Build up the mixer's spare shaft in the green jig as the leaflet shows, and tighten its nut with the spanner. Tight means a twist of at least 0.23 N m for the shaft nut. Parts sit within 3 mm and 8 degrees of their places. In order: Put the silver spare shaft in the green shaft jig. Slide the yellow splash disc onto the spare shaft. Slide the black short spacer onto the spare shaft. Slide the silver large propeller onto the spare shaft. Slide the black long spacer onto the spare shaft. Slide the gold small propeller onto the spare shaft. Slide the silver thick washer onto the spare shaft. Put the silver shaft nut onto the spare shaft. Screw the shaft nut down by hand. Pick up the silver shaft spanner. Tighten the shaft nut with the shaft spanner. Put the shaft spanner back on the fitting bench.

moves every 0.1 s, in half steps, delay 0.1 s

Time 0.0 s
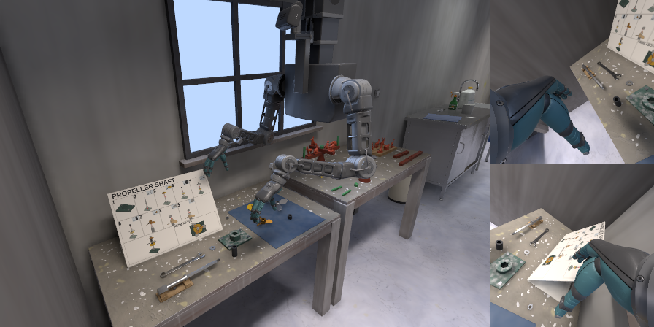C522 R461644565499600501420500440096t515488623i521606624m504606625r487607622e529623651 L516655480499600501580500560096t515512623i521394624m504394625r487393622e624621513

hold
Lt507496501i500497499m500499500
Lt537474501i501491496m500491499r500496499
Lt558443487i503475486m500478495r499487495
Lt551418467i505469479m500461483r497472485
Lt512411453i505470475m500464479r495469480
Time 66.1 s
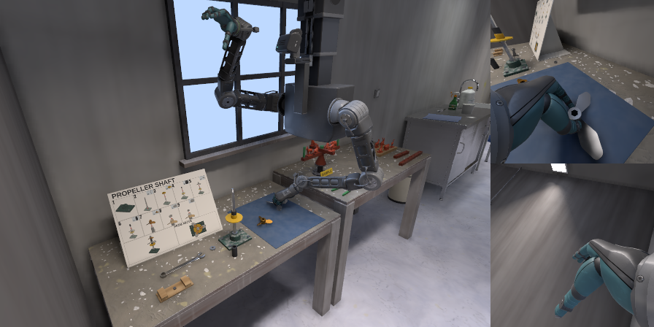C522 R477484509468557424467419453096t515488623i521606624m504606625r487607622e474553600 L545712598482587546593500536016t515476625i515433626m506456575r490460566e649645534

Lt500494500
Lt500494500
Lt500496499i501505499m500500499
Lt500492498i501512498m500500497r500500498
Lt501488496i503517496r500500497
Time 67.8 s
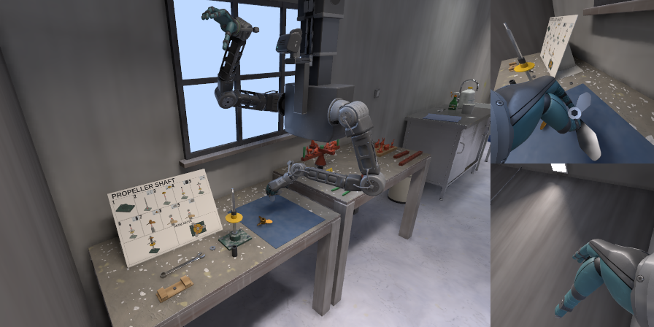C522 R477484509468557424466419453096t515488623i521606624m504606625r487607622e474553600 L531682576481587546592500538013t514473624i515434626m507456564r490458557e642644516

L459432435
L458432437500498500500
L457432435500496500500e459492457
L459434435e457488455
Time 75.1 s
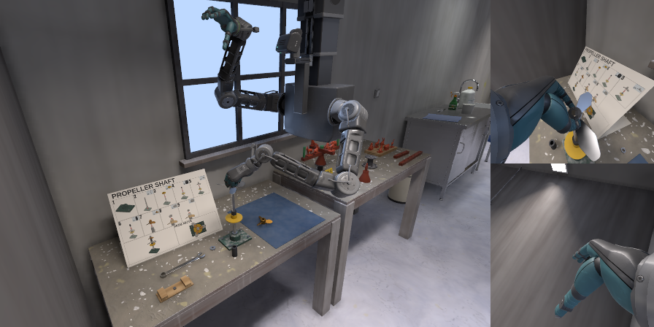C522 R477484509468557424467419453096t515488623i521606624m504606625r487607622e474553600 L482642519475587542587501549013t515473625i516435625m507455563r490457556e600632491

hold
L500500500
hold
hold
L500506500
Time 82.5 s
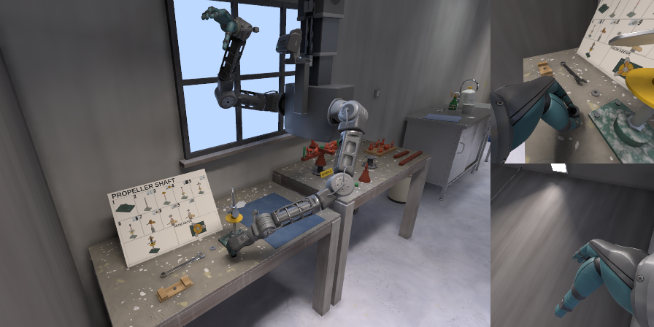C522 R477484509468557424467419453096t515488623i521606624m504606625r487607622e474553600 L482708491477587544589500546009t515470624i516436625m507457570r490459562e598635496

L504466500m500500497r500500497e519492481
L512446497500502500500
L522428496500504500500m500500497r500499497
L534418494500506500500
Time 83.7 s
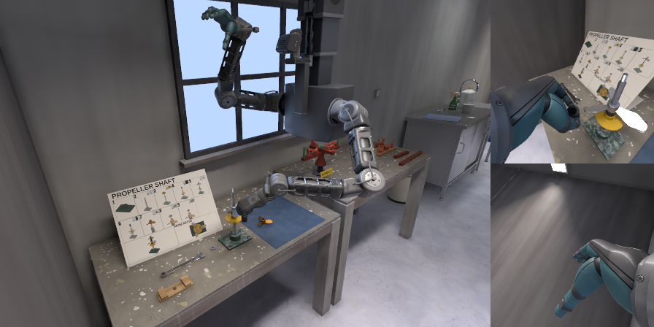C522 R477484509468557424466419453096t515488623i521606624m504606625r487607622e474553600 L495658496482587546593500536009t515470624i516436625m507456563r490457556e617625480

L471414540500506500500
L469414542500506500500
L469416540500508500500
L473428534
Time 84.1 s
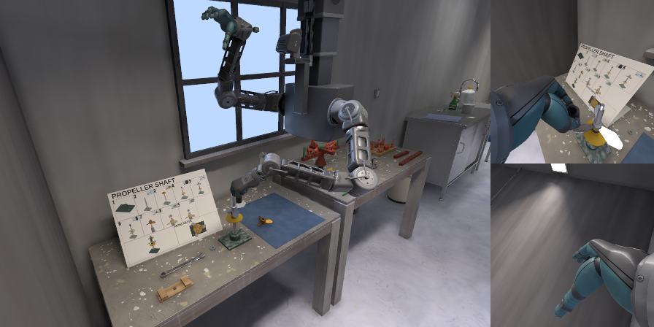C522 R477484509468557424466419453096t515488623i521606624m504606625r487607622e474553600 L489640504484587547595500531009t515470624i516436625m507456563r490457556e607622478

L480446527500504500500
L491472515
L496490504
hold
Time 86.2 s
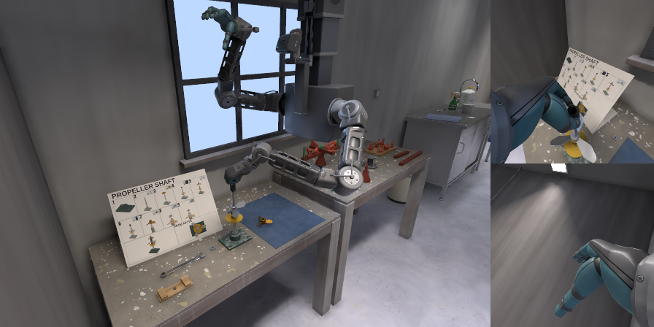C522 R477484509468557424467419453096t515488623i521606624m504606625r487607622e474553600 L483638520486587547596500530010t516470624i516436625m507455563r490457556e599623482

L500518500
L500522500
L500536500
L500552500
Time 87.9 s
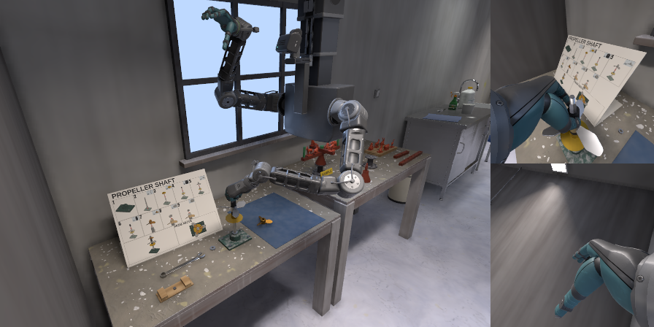C522 R477484509468557424467419453096t515488623i521606624m504606625r487607622e474553600 L483660520485587547596500530011t516471624i516435625m507455563r490457556e603629487

Lt500505500i500495500
L500500500t499515500i500486500m500501505r500502504
L502494494t500513500m500502507r500501505
L505486484t500509500i500492500m500502507r500501505
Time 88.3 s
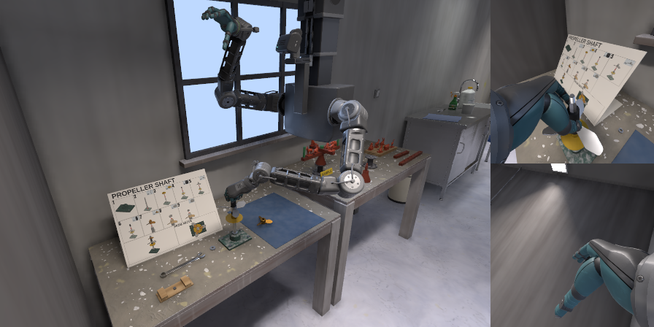C522 R477484509468557424467419453096t515488623i521606624m504606625r487607622e474553600 L483660519486587547595499530028t515482624i516423626m507456567r490458559e603629487

L511476461t500503500m500500506r500501506
L518470439m500500505r500501505
L530470424500502500500r500501504
L541482429500506500500
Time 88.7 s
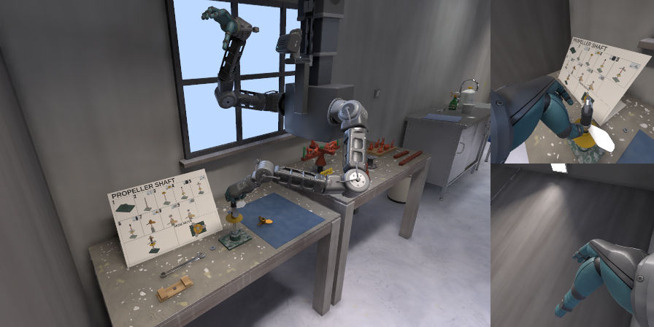C522 R477484509468557424467419453096t515488623i521606624m504606625r487607622e474553600 L487654508486587548596500529032t515485624i516421625m507457574r490459565e608625481

L555518466500514500500
L566554509500522500500r500500501
L572570533500526500500e556502498
L569572537502526500500e552500500
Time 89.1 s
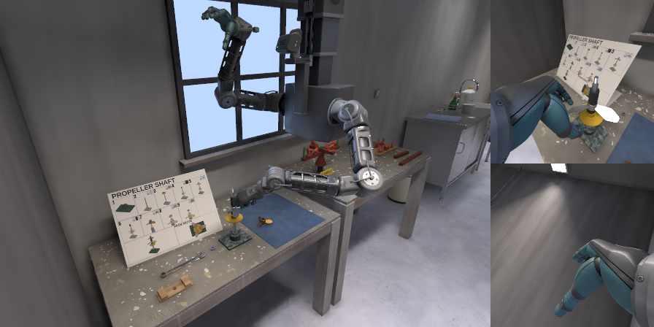C522 R477484509468557424466419452096t515488623i521606624m504606625r487607622e474553600 L501663506492587549599500516032t515485624i516421625m507457574r490460566e619624479

L561574539502526500500
L553576548500526500500
L542578559500526500500
L529578564500526500500
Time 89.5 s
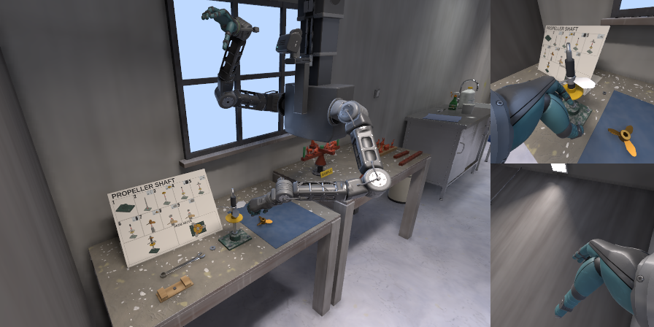C522 R477484509468557424466419453096t515488623i521606624m504606625r487607622e474553600 L513679516502587550600500496032t515485624i516421625m507457574r490459566e626626481

L513576571500526500500
L502572576500526500500
L494572580500526500500
L492570578500524500500
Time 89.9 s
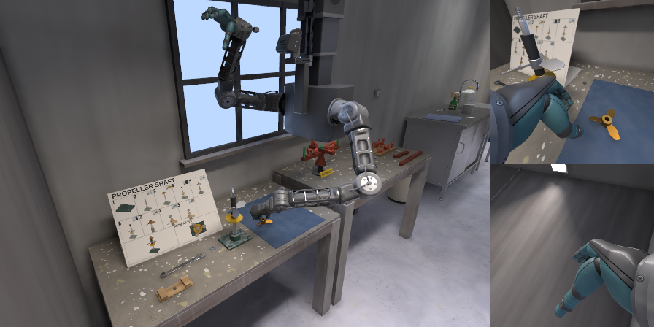C522 R477484509468557424466419453096t515488623i521606624m504606625r487607622e474553600 L515697535512587548597500474032t515485624i516421625m507457574r490459566e619633489

L493558568500520500500
L496544550500516500500
L498524526
L497508508
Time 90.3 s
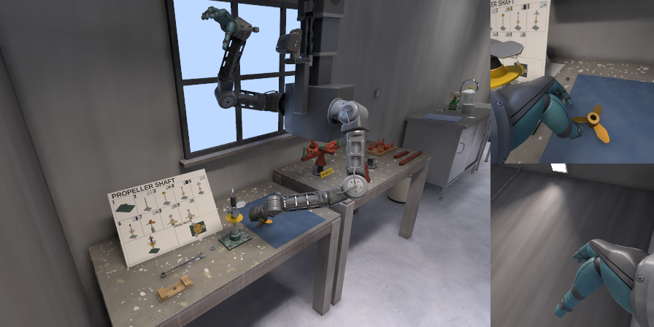C522 R477484509468557424467419453096t515488623i521606624m504606625r487607622e474553600 L514705544517587547594500465032t515485624i516421625m507457574r490459566e612637495

hold
hold
L507504511500502500500t500496500i500504500
L515512521500504500500t500495500r500500499
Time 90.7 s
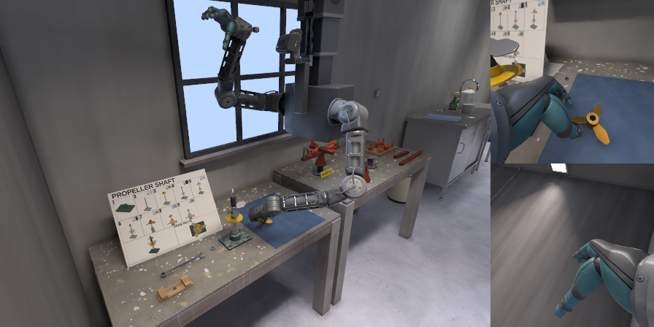C522 R477484509468557424467419453096t515488623i521606624m504606625r487607622e474553600 L514705544517587547594500465031t515485624i516422625m507457574r490459566e612637495

L518518531500506500500t499497500r500501500
L519522536500506500500t500495499i500505499r500500499
L516522529t499500500i499500500r500500501
L513522521500502500500t500501500
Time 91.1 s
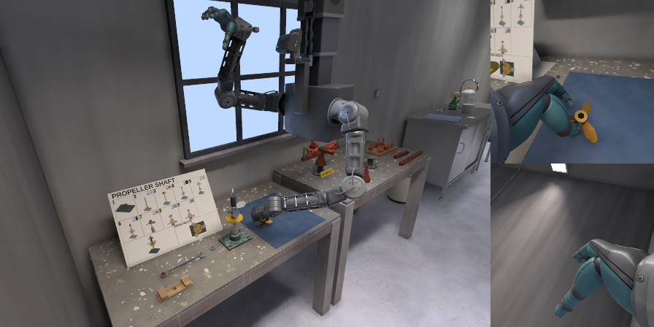C522 R477484509468557424466419453096t515488623i521606624m504606625r487607622e474553600 L518710551519587546592500462023t515480624i515427625m507457574r490460566e613639498

L507518513
L505514508
hold
hold
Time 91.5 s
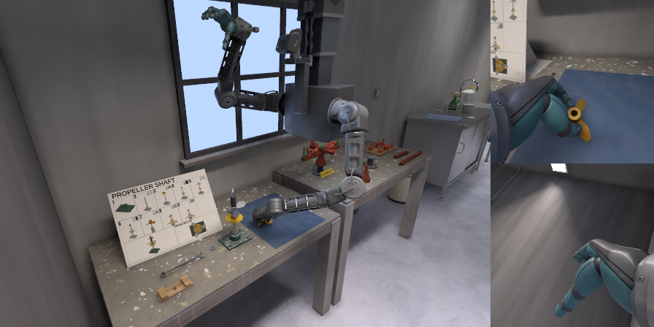C522 R477484509468557424466419453096t515488623i521606624m504606625r487607622e474553600 L519713553519587546592500461026t515482624i515425625m507457574r490460567e613640500

hold
hold
hold
Lt500495500i501506500
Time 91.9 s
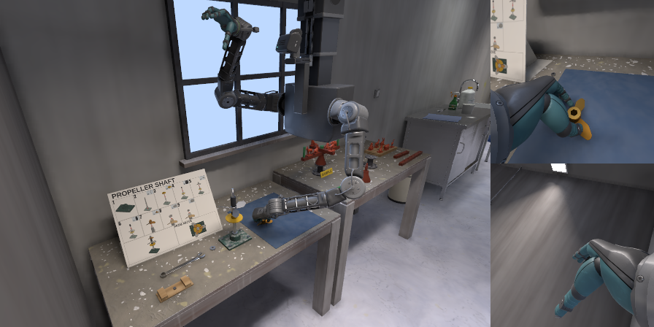C522 R477484509468557424467419453096t515488623i521606624m504606625r487607622e474553600 L519713553519587546592500461026t515482624i515425625m507457574r490460567e613640500

hold
Li500506500
Lt500496500i500505500
Lt500497500i500505500
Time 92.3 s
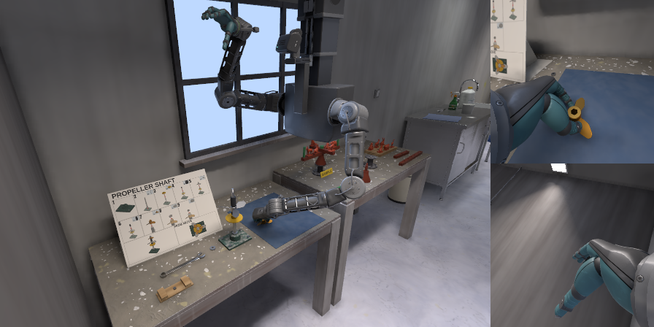C522 R477484509468557424467419453096t515488623i521606624m504606625r487607622e474553600 L519713553519587546592500461019t515477624i515431626m507457574r490460567e613640500

Lt500496500i500503500
Lt500496500i500500499
Lt500496500
Lt499498500i500506499r500500499
Lt500494499i501513498m500500498r500500497
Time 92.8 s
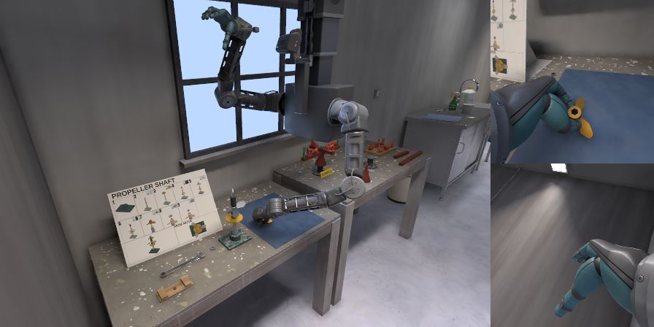C522 R477484509468557424467419453096t515488623i521606624m504606625r487607622e474553600 L519713553519587546592500461015t516474624i515431625m507457574r490460566e613640500

Lt500489497i502518496m500500497
Lt501487496m500500497r500500497
L500494500t501485496i503516496m500500497r500500497
L500480498m500500497r500500497
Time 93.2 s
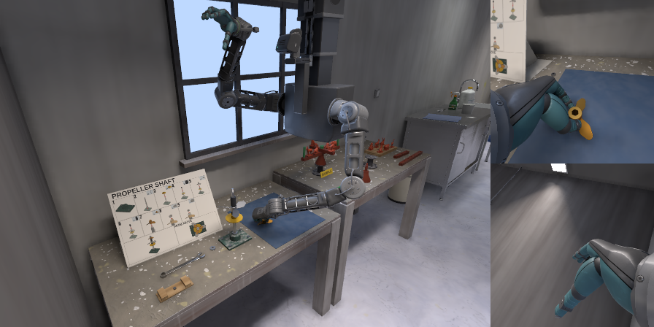C522 R477484509468557424467419453096t515488623i521606624m504606625r487607622e474553600 L519712553519587546592500461013t515474624i515435625m507457571r490460563e613640500

L498458494500498500500m500500497r500500497
L495438482500492500500m500500497r500500497
L492426467500486500500
L489420453500480500500m500500497r500499497
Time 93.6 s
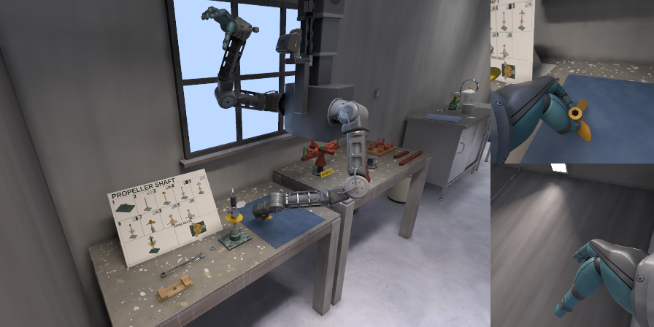C522 R477484509468557424467419453096t515488623i521606624m504606625r487607622e474553600 L519700549516587547594500467013t514474624i516435626m507457567r490460559e617637495

L486420445500478500500
L486420443500476500500t503485496m500500497
L486420443500476500500i501514495m500499498r500499499
L488420443500476500500
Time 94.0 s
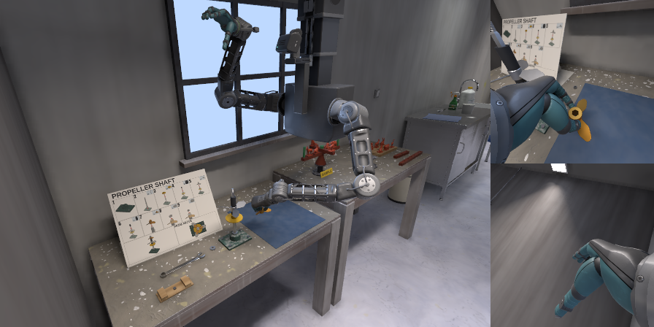C522 R477484509468557424467419453096t515488623i521606624m504606625r487607622e474553600 L515683537508587549599500484013t515474624i516435626m507456564r490458557e623632488

L486420443500476500500e516472467
L486418443500476500500
L486418443500476500500
L488420445502476500500
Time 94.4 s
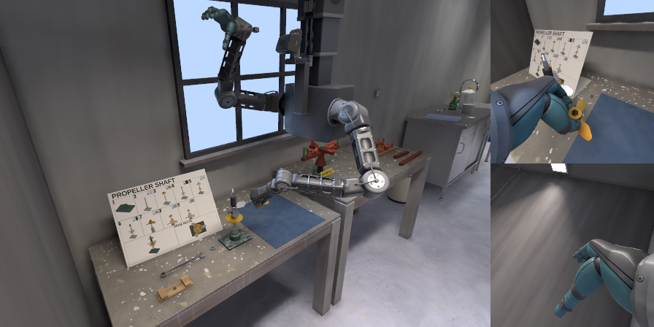C522 R477484509468557424467419453096t515488623i521606624m504606625r487607622e474553600 L512666525499587550600500502014t515474624i515435625m507456563r490458556e626626481

L486420445502476500500
L486420443500476500500
L482420445500474500500
L470424450500472500500
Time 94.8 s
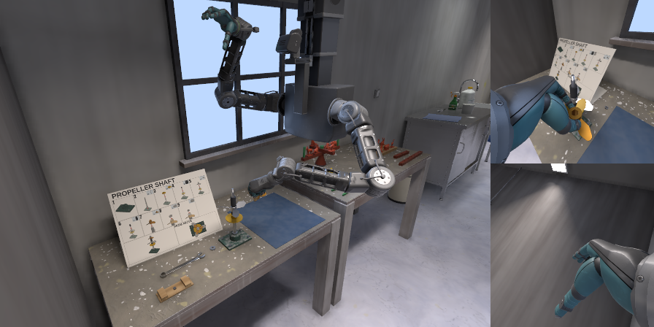C522 R477484509468557424467419453096t515488623i521606624m504606625r487607622e474553600 L509648513490586549598500521014t515474624i515435625m507456563r490458556e626622477

L451434462500470500500
L429450479500470500500
L422470494500472502500
L429486505500478502500
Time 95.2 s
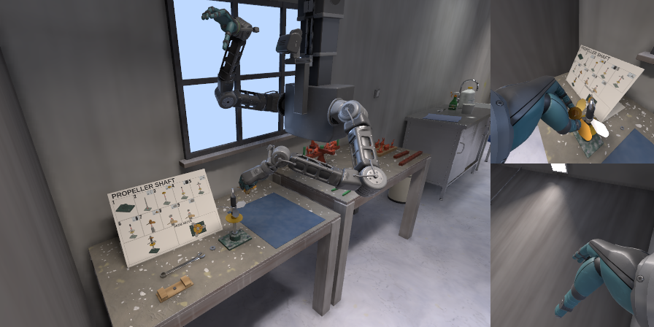C522 R477484509468557424467419453096t515488623i521606624m504606625r487607622e474553600 L495637507479586546591500541014t515474624i515435625m507456563r490458556e614623478

L449496508500486500500
L476498504
hold
hold
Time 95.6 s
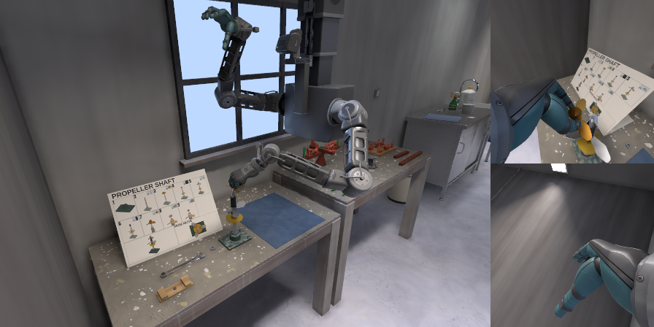C522 R477484509468557424466419453096t515488623i521606624m504606625r487607622e474553600 L488637508476586544588500547014t515474624i515435625m507456563r490458556e607624480

hold
L493500516498502500500
L486502529498506500500
L479504543498508500500
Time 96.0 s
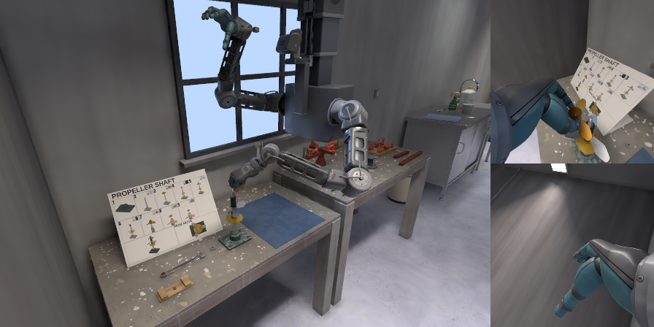C522 R477484509468557424466419453096t515488623i521606624m504606625r487607622e474553600 L487637512477587544589500545014t515474624i515435625m507456563r490458556e605625481

L477506544498508500500
L483510535498506500500
L491514519498504500500
L498518506
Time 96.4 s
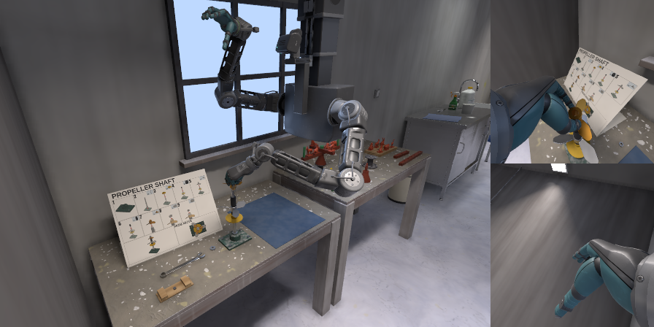C522 R477484509468557424466419453096t515488623i521606624m504606625r487607622e474553600 L483639519480588544591501541014t515474624i515435625m507456563r490458556e600626484

L500516502
L500512500
L500508500
hold
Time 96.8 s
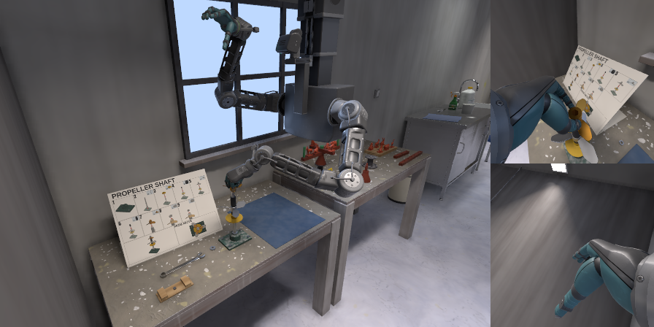C522 R477484509468557424466419453096t515488623i521606624m504606625r487607622e474553600 L483643519480588544591501540014t515474624i515435625m507456563r490458556e601627485

hold
hold
L498506498
L500514500
L500520500
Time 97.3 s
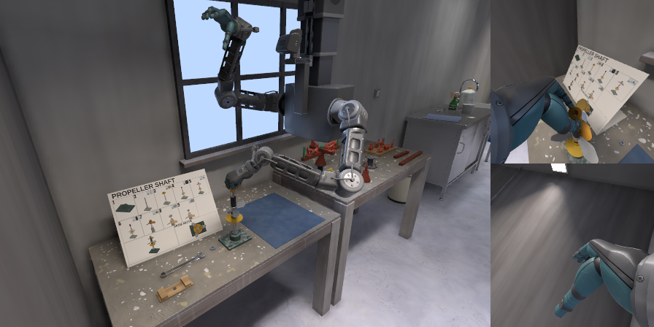C522 R477484509468557424467419453096t515488623i521606624m504606625r487607622e474553600 L483644519480588544591501541014t515474624i515435625m507456563r490458556e601627485

L500524500500498500500
L500526500500494500500
L502526502500490500500
L502522500500490500500
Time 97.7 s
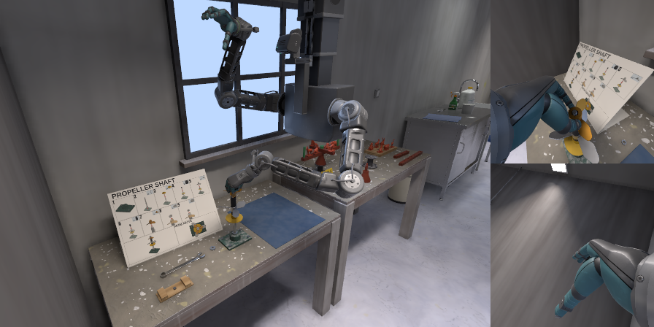C522 R477484509468557424466419453096t515488623i521606624m504606625r487607622e474553600 L483650519478588543589501545014t515474624i515435625m507456563r490458556e603629487

L502516500500492500500
L500510500
hold
hold
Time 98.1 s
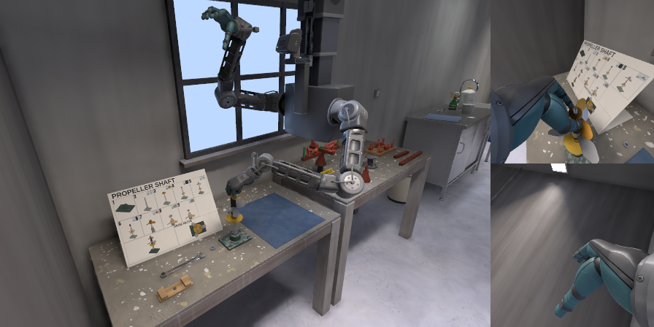C522 R477484509468557424467419453096t515488623i521606624m504606625r487607622e474553600 L483651519476587542588501547014t516474624i515435625m507456563r490458556e603631488

L502504500
Lt501489497i502511497r500499499
Lt500496499i500504499r500499500
Lt500501500i500499500r500501500
Lt500503500i500497500r500501501
Lt500505500i500495500
Lt499513500i500486500m500501505r500501504
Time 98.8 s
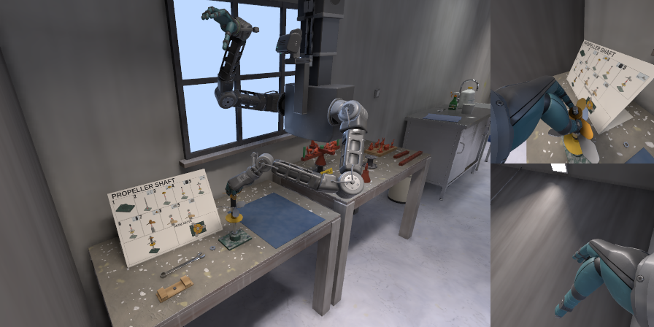C522 R477484509468557424466419453096t515488623i521606624m504606625r487607622e474553600 L483651519476588542588501547017t517476624i515433625m507456563r490458556e603631488

L500500498t498514500i500489500m500501507r500501505
L502496496t498513500m499501507r500502506
L505490490t499506500m499500506r500501506
L514482475t500498500e515486481
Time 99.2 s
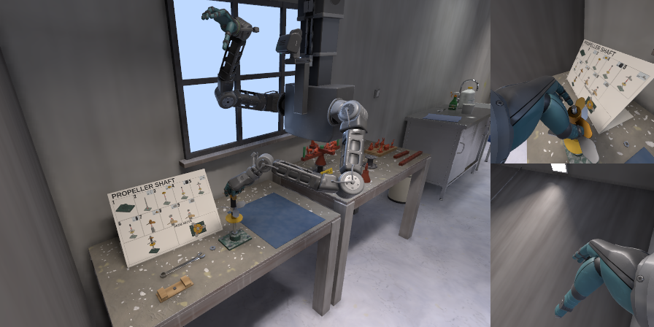C522 R477484509468557424467419453096t515488623i521606624m504606625r487607622e474553600 L484651518477588542588501547037t515491624i515421625m506457571r490460563e604630488

L523476458t500495500e524478472
L530470444t500495500m500500501
L530470442m500500501
L528476448
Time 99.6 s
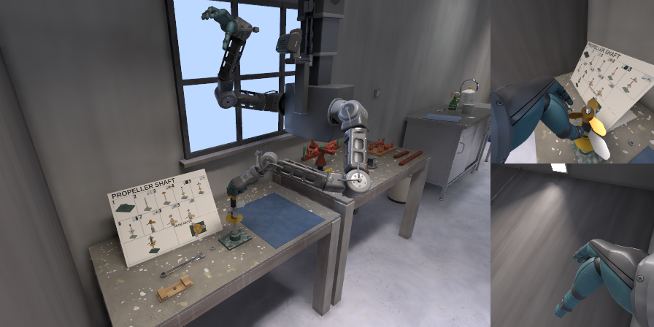C522 R477484509468557424466419453096t515488623i521606624m504606625r487607622e474553600 L489646509476588542588501547033t515486624i515421625m506457573r490460566e610625481

L523480458
L514490475
hold
L500500500
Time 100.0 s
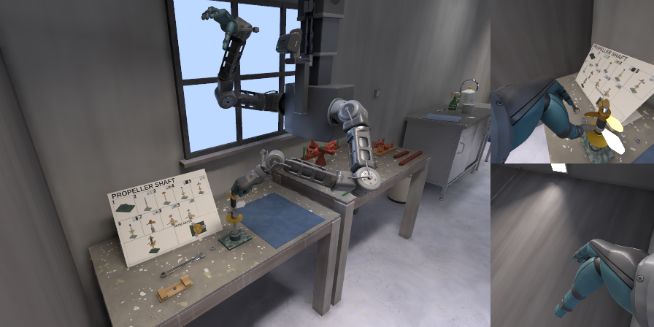C522 R477484509468557424466419453096t515488623i521606624m504606625r487607622e474553600 L493642501476588542588501547032t515486624i515421625m506457574r490460566e614623479

hold
hold
Lt500502501i500496501
Lt500511501i500487501
Lt500520500i500479499
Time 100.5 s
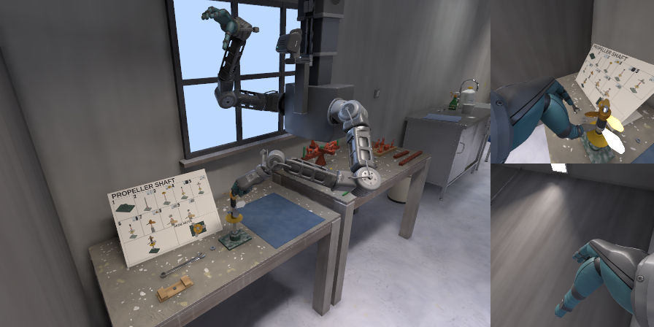C522 R477484509468557424467419453096t515488623i521606624m504606625r487607622e474553600 L493642502476588542588501547035t515487625i515418626m506457574r490460566e614623479

Lt500523498i500479497
Li500486497
Lt500509498
hold
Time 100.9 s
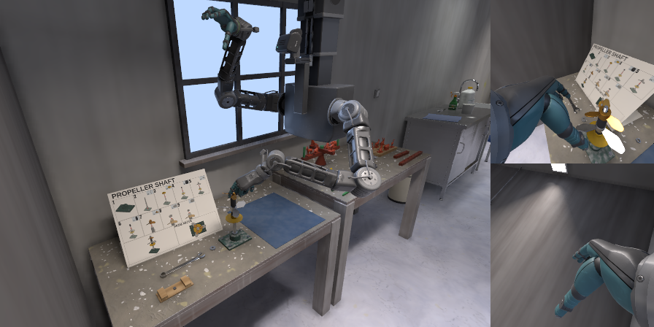C522 R477484509468557424467419453096t515488623i521606624m504606625r487607622e474553600 L493642502476588542588501547069t515510623i515396624m506457574r490460566e614623479

hold
hold
B503500500
B512500500
B526500500
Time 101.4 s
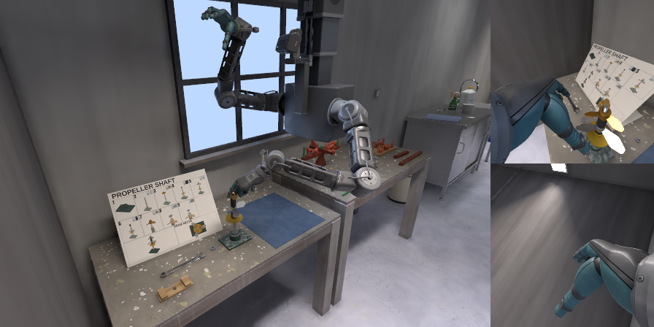C522 R476484508468557424466419452096t515488623i521606624m504606625r487607622e473553599 L492643501477588542588501547072t515512623i515395623m506457574r490460566e612623478

B540500500
B551500500
B558500499
B560500499
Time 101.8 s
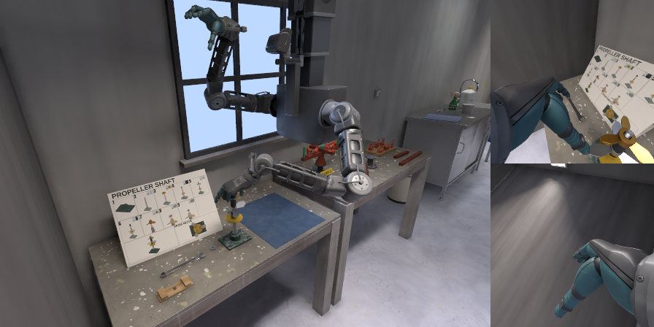C522 R459484496468557424466419453096t515488623i521606624m504606625r487607622e457553586 L475643488476588542588501547072t515512623i515395623m506457574r490460566e596623465

B559500500
B554500500
B546500500
B534500500
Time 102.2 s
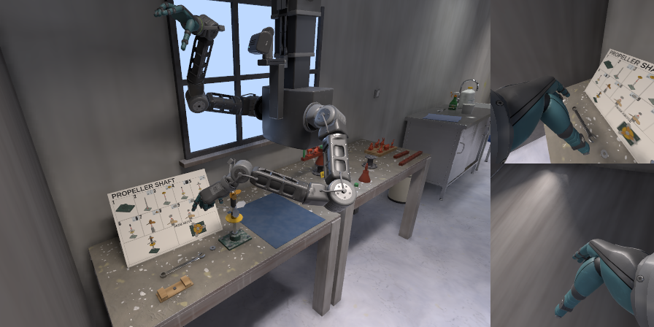C522 R440484481468557424467419453096t515488623i521606624m504606625r487607622e438553572 L456642474476588542588501547072t515512623i515395623m506457574r490460566e577623451

B521500500
hold
hold
hold
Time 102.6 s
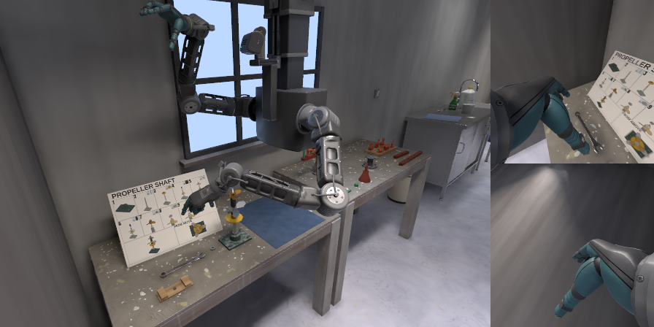C522 R436484478468557424466419453096t515488623i521606624m504606625r487607622e433553569 L452642471477588542588501547072t515512623i515395623m506457574r490460566e573623448

hold
hold
hold
hold
hold
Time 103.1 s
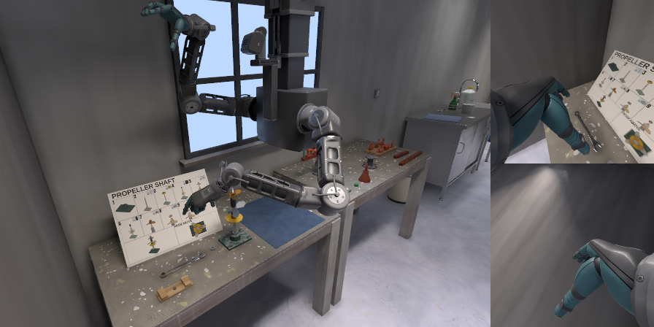C522 R436484478468557424466419453096t515488623i521606624m504606625r487607622e434553569 L452642471477588542588501547072t515512623i515395623m506457574r490460566e573623448

L499514508496510500500t500489502i500510502
L499530516494520498500t500483500i500518497
L497542520492528497500t500485499i500517496
L496546524490532497500t500489494i500514487
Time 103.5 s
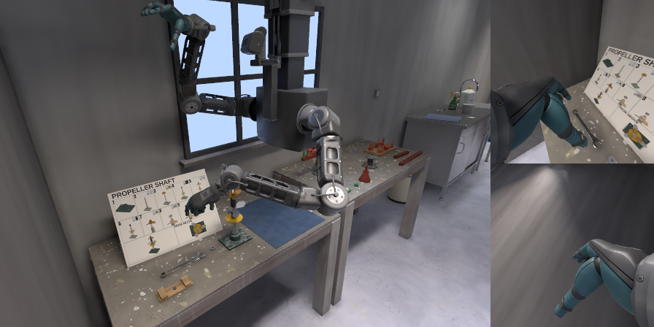C522 R436484478468557424466419453096t515488623i521606624m504606625r487607622e433553569 L452648473483589541593501536048t515497624i515412622m506457574r490460566e572623448

L496548526490534497500t500489487i501512486
L496548526490534499500t501489485i502510489
L496550526490534499500t501490488i501503495
L498550526488534499500t501495494i501502499
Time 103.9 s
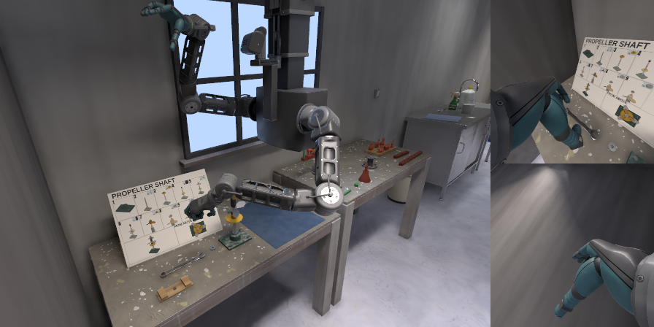C522 R436484478468557424466419453096t515488623i521606624m504606625r487607622e433553569 L451659479494593537599502511029t516484609i516424608m506457574r490460566e568623449

L498548526488534501500
L498548526490534503500t500499499
L500550526490534503500
L498550526490534503500
